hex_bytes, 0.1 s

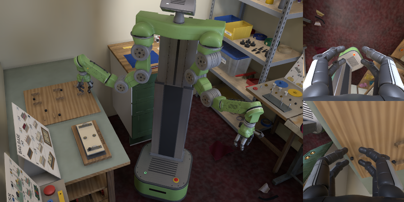R -426 1110 1597, -2 99 17, -100 0 -7, 25, tips 18 -20 147, 18 21 147, -18 20 147, -18 -20 147. L 559 1086 1068, 0 100 0, -72 0 -69, 40, tips 18 28 147, 18 -28 146, -18 -28 146, -18 28 146. Base. Camera 2031, 3 60 80, 100 -4 0

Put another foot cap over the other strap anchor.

72A7F785282A7FC8D5CD5800800800800800800800800800800800800800800800800800800AF5800800800800800800800800800800800800800800800
